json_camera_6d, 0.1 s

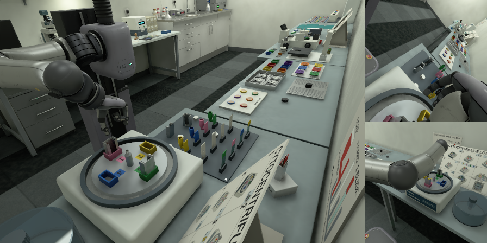R -183 14 584, 4 85 53, 58 -45 68, 33, tips 13 8 104, 13 70 105, 5 37 58, -8 35 51. Base. Camera 489, -5 -85 -52
{"arm": {"position": [-0.183, 0.014, 0.584], "rotation": [-0.813, -0.276, 0.512, 0.580, -0.453, 0.677], "gripper": 0.033, "thumb": [0.013, 0.008, 0.104], "index": [0.013, 0.070, 0.105], "middle": [0.005, 0.037, 0.058], "ring": [-0.008, 0.035, 0.051]}, "base": [0.000, 0.000, 0.000]}

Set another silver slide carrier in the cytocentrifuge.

{"arm": {"position": [-0.144, -0.013, 0.640], "rotation": [-0.833, -0.259, 0.489, 0.552, -0.455, 0.699], "gripper": 0.035, "thumb": [0.013, 0.007, 0.104], "index": [0.013, 0.071, 0.105], "middle": [0.005, 0.037, 0.062], "ring": [-0.008, 0.034, 0.055]}, "base": [0.000, 0.000, 0.000]}
